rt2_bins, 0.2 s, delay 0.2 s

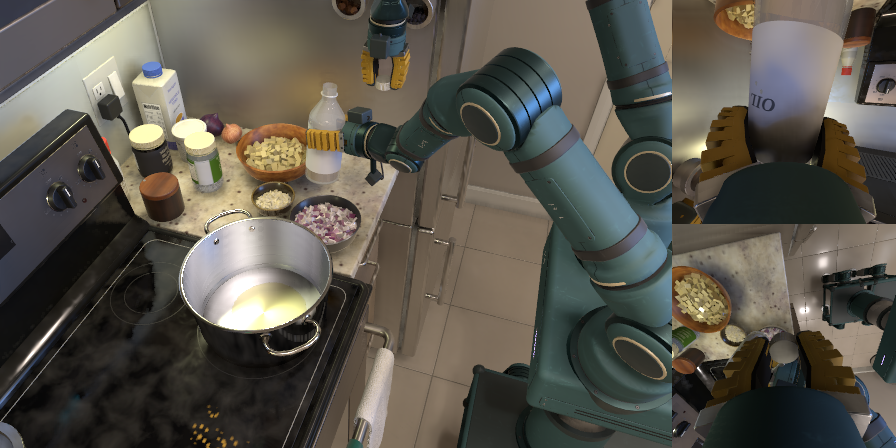R 556 -227 308, 0 0 -100, -100 0 0, 27. L 645 -142 223, 92 -33 -22, 37 92 16, 65. Camera 319 724 866, 24 -67 -70, -94 -33 -1

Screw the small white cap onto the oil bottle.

0 132 126 124 128 128 128 241 125 98 110 119 132 125 95
